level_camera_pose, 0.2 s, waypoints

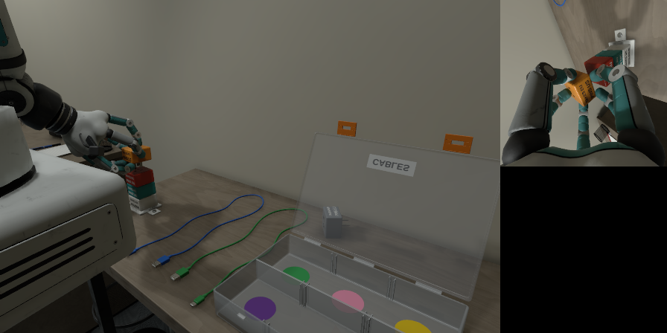R -282 220 698, 50 65 57, -85 24 47, 45, tips 0 -31 146, 28 -9 145, 17 24 146, -18 25 146, -29 -9 145. Base. Camera 1120, -1 35 94, 100 4 0
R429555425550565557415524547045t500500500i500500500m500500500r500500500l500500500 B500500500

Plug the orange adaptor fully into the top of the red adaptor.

R429555424551563558416524548031t500509496i494500498m494494497r507491496l506503498
